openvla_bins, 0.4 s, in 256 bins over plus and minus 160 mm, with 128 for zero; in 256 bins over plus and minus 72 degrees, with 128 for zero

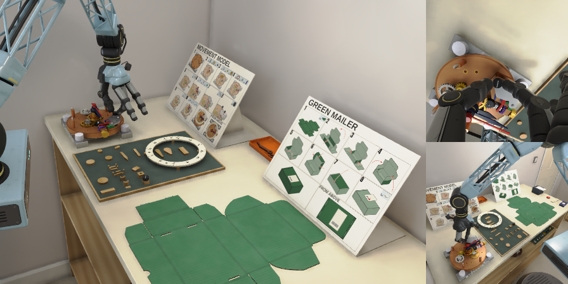R -368 -127 1715, -5 88 48, 86 28 -43, 16, tips 0 -19 176, 30 116 164, 0 20 179, -30 116 164. Base. Camera 804, 5 -88 -47

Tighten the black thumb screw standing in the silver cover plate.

128 128 128 128 128 128 43 128 125 128 128 129 128 128 131 128 128 129 128 128 128 128
